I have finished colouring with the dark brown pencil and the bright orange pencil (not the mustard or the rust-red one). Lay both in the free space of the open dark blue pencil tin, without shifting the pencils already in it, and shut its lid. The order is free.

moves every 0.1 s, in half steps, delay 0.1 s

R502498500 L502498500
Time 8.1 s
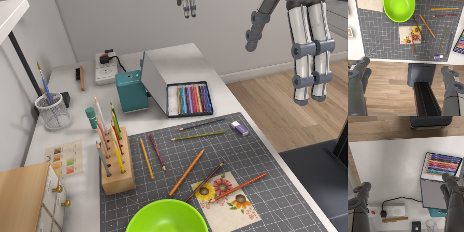C539 R502566483500600500523500403126t500425646i512574647m488574647e527510482 L530541329500600499477501597126t500575645i512426647m488426647e551490339

hold
hold
hold
L502496502
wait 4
R503496504 L502498502500502500500t500499500i500501500m500501500
R504496514 L501502504500510500500t500491500i500509500m500509500
R506496529 L495508511500520500500t500488500i500512500m500512500
R507498550 L490514517500534500500t500489500i500511500m500511500
R509498567 L487520524500546500500t500492500i500511500m500511500
R510498573 L484524528500556500500t500493500i500511500m500511500
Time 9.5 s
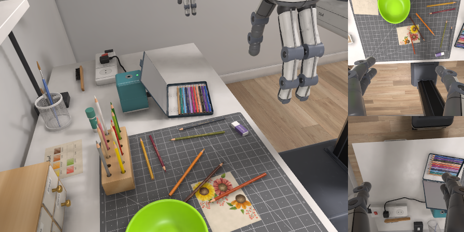C539 R503566490500600500523500403126t500425646i512574647m488574647e528510490 L528544332500600499496501600107t500563646i512439647m488439647e549492342

R509498571 L480528531500562500500t500494500i500511500m500511500
R507498556 L480530533500566502500t500494500i500511500m500511500
R505498538 L480528533500566502500t500494499i500511496m500511496
R504496518 L482528531500564500500t500493499i500511492m500511492
L480530531500564500500t500492500i500513486m500513486
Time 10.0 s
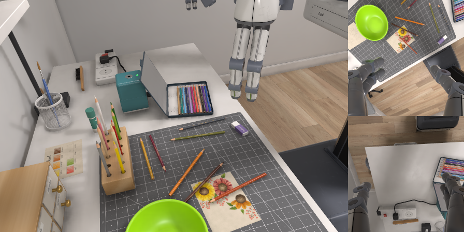C539 R505566504500600500523500403126t500425646i512574647m488574647e529510500 L523551339500600499545501589082t500554646i512454646m488454646e546498348

L480530531502564500500t500491497i500511488m500511488
L480530533502564500500t500491493i500504493m500504493
L480534533500566500500t500491490i500502496m500502496
L482540533500566502500t500489487
L480546533500564502500t500488495i500503499m500503499
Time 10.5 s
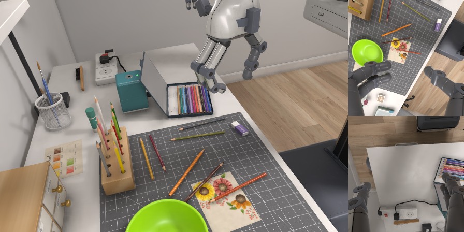C539 R505566505500600500523500403126t500425646i512574647m488574647e529510500 L517561348500600499590500544052t500538637i512469631m488469631e540507356

L480550533500564500500t500502501i500501500m500501500
L478562535500564500500t500501499
L478572535502564500500t500500496i500499500m500499500
L477588537502564500500t500494498i500504499m500504499
L477602537500562502500t500500499i500499500m500499500
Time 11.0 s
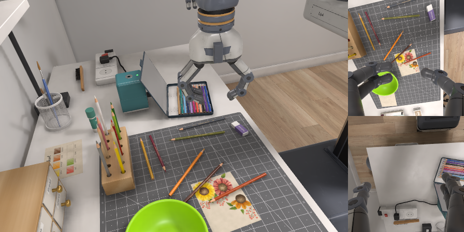C539 R505566505500600500523500403126t500425646i512574647m488574647e529510500 L511578357501600500599499487045t500533631i512470631m488470631e534523364

L478614535500554502500t500498499i500502499m500502499
L482616531500544502500t500501498i500498500m500498500
L485610524500532500500
L490598519500522500500i500498501m500498501
L494574515500514502500
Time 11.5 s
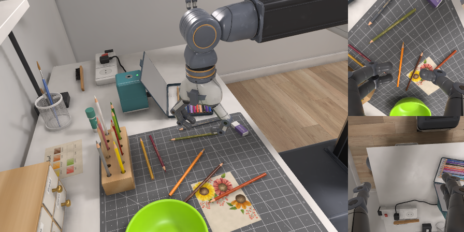C539 R505566505500600500523500403126t500425646i512574647m488574647e529510500 L505608365501600499586499449044t500531630i512470630m488470630e530547370

L497546508500508502500
L501520504
hold
hold
L502496500
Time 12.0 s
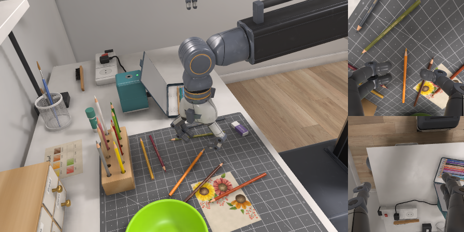C539 R505566505500600500523500403126t500425646i512574647m488574647e529510500 L504617367500600500583500444045t500532630i512469631m488469631e529553371

hold
hold
L502496500
R504494499 L502494500
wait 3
L502512498t500490500i500509500m500509500
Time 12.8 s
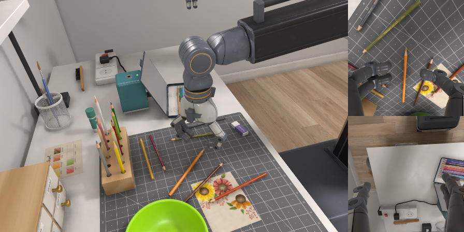C539 R505565504500600500523500403126t500425646i512574647m488574647e529509500 L504616367500600500583500445045t500532630i512469631m488469631e529553371

L499528496t500487500i500512500m500512500
L497542496502502500500i500512500m500512500
L496546497t500498498i500502498m500502498
L497538496t500504500i500503500m500503500
L500528498t500501500i500502500m500502500
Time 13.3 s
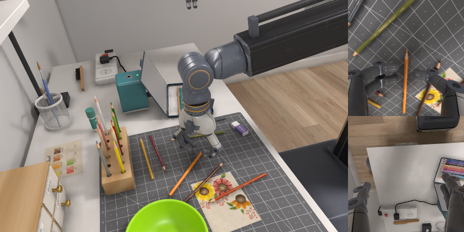C539 R505565504500600500523500403126t500425646i512574647m488574647e529509500 L503626366500600500583500444024t500522629i512480630m488480630e528561370

L502520500t500498501
L502518500t500499500i500501500m500501500
L502510500t500492496i500506497m500506497
Lt500497500i500501500m500501500
L502500500t500497499i500502499m500502499
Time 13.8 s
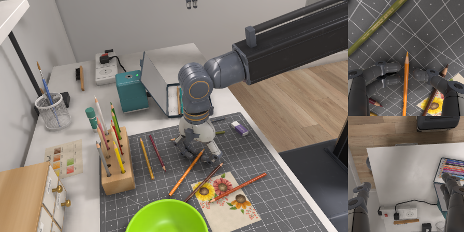C539 R505565505500600500523500403126t500425646i512574647m488574647e529509500 L503630366500600500583500444016t500518628i512485629m488485629e528565370

Lt500501502i500498502m500498502
Lt500498502i500502502m500502502
Lt500497501i500503501m500503501
Lt500496501i500504501m500504501
Lt500496500i500505500m500505500
Lt500496500i500505500
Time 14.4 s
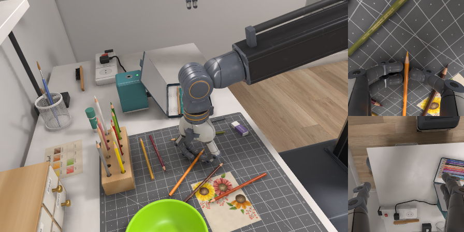C539 R505565505500600500523500403126t500425646i512574647m488574647e529509500 L503630366500600500583500444007t500513629i512488630m488488630e528565370

Lt500497500i500505500m500505500
Lt500497500i500505500m500504500
Lt500501500i500500501m500499500
Lt500499499i500501499m500500499
Lt500498498i500501498m500501499
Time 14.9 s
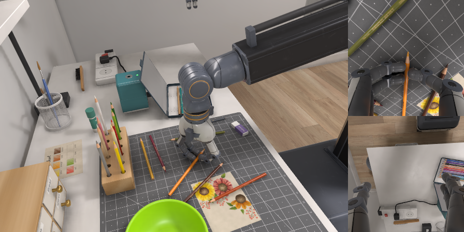C539 R505565505500600500523500403126t500425646i512574647m488574647e529509500 L503630366500600500583500444003t500512629i512492630m488491630e528565370

L502500500
L502490500i500502500m500502500
L502480500i500502500
L502466500
L502460500t500497499i500503499m500502499
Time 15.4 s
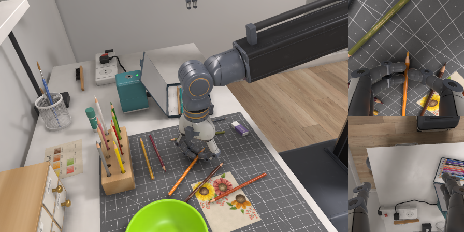C539 R505565504500600500523500403126t500425646i512574647m488574647e529509500 L503627366500600500583500444002t500511629i512492630m488492630e528562370

L500460500t500496499m500503499
L500466500t500496498i500504498m500503498
L502478500t500495498m500504498
Lt500495497i500505498
hold
